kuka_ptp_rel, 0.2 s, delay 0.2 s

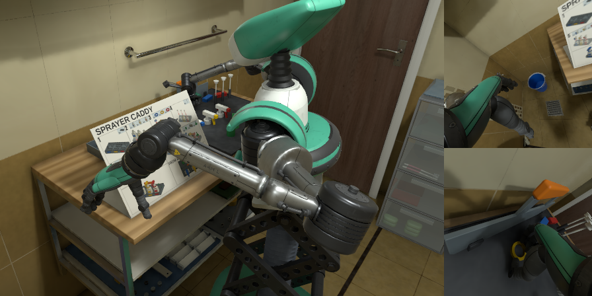R joints 96 62 -119 66 61 -66 103, 526 -592 4, -1 0 -100, 12 -99 0, 22, tips 16 21 106, 17 72 107, 6 44 65, -10 41 59, -21 40 53. L joints 90 131 -62 133 105 -66 6, 302 438 282, -1 0 -100, -100 0 1, 96, tips 15 12 123, 21 -106 124, 4 -106 125, -12 -107 122, -28 -104 102. Torso joints 242. Base. Camera -43 959 797, 21 -83 -52, -96 -27 4

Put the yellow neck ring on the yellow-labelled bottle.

R: PTP_REL {A1 1.89, A2 0.39, A3 0.85, A4 2.62, A5 -0.57, A6 -3.16, A7 0.40}
R: GRIP(7.5)
L: PTP_REL {A1 0.00, A2 0.00, A3 -0.06, A4 -0.06, A5 0.00, A6 0.03, A7 -0.06}
